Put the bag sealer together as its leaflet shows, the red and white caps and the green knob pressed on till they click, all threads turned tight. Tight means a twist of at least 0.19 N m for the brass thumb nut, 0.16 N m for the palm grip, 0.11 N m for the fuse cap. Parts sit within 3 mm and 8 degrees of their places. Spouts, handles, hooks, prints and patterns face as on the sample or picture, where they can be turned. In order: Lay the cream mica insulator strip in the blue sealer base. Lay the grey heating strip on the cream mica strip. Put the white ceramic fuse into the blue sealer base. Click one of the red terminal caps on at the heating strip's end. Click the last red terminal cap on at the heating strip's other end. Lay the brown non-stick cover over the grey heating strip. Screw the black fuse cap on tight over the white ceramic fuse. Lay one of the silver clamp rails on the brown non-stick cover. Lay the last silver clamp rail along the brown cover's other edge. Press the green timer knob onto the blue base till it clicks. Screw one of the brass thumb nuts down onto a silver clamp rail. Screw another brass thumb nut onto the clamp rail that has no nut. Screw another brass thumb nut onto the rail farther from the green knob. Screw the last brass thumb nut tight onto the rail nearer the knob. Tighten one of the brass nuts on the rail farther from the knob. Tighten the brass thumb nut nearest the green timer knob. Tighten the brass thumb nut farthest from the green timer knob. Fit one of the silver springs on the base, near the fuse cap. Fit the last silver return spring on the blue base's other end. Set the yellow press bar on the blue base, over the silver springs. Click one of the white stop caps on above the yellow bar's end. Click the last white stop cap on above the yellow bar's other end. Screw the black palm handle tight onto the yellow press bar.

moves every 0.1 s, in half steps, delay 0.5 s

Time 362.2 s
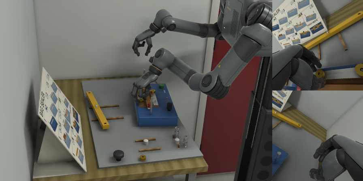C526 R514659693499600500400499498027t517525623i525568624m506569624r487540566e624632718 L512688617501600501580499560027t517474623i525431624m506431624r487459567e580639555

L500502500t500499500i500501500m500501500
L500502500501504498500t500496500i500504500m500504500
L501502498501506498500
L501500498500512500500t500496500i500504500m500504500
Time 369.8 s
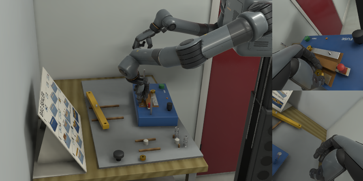C526 R514659693499600500400499498027t517525623i525568624m506569624r487540566e624632718 L512689616499600500440499420016t518469623i525437624m506436624r487459558e551603539

hold
hold
hold
Lt498491498m500503499
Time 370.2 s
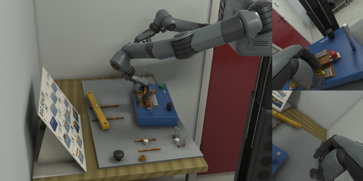C526 R514659693499600500400499498027t517525623i525568624m506569624r487540566e624632718 L512689617499600500404499471016t518469623i525436625m506437624r486458556e549603562

Lt499496499i500503499m500501499
L502498501t500500499i500499500m500499500
Lt500501500
Lt500501500i500498500m500498500
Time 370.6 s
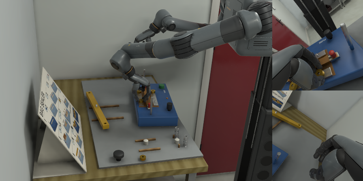C526 R514659693499600500400499498027t517525623i525568624m506569624r487540566e624632718 L512689617499600500404499474016t518469623i525436624m506437624r486458556e549603564

Lt500502500i500497500m500497500
Lt500503500i500496500m500496500
Lt500506500i501494500m500494500r500501505
L500500500t499505500i501493500r500502506
Li501493501m500496501r500503507
Li501493501r500501506
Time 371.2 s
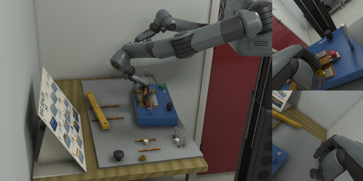C526 R514659693499600500400499498027t517525623i525568624m506569624r487540566e624632718 L512688617499600500403499474020t518472623i525435625m506436624r486458556e549603564

Li501493501
Li501492501r500499503
L504488500
L504472500500498500500i501492501
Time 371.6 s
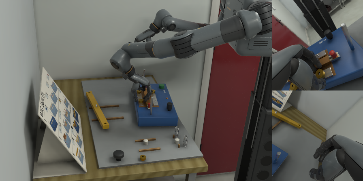C526 R514659693499600500400499498027t517525623i525568624m506569624r487540566e624632718 L512688617499600500403499474031t517477623i526431624m506429624r487460562e549603564

L500446489500490500500i500499500
L500424476500482500500i500503500e486458425
L500420452500470500500i500504500
L500432428501458498500i500503500
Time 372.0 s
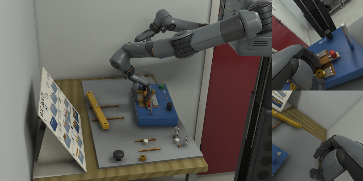C526 R514659693499600500400499498027t517525623i525568624m506569624r487540566e624632718 L512688617499600500403499474032t517478623i526430624m506428625r487460566e549603564

L500452408501452498500
L502474398501450498500e540474382
L501490395501448498500e552476390
L501502395500450500500e557482403
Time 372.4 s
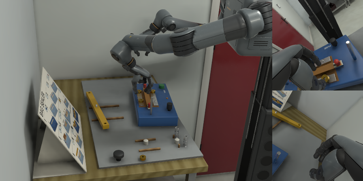C526 R514659693499600500400499498027t517525623i525568624m506569624r487540566e624632718 L512675614498600500406498465035t517478623i526426625m506428625r487460567e547598554

L501510395500450500500e560486415
L501516395501450498500e562486427
L501522397500450500500
L501528397500448500500
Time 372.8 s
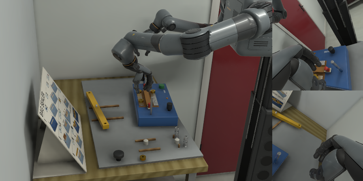C526 R514659693499600500400499498027t517525623i525568624m506569624r487540566e624632718 L512666593499600500426499433034t517478623i526428625m506428625r487460567e552590527

L502532400500448500500
L503538402500450500500
L502544404500450500500e546492471
L501548406500450500500e539496478
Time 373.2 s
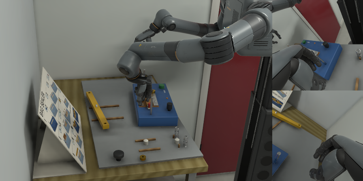C526 R514659693499600500400499498027t517525623i525568624m506569624r487540566e624632718 L512669567499600499461499408034t517478623i526428625m506428625r487460567e569586504

L501556410500452500500e533508484
L502564418499456502500e526516490
L502564437499464502500
L499558462500476500500
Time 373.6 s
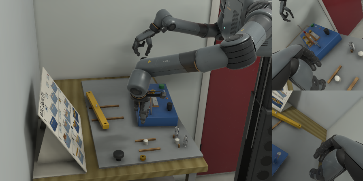C526 R514659693499600500400499498027t517525623i525568624m506569624r487540566e624632718 L512676548499600499495499400034t517478623i526428625m506428625r487460567e578585497

L500538485500488500500
L500514496
hold
hold
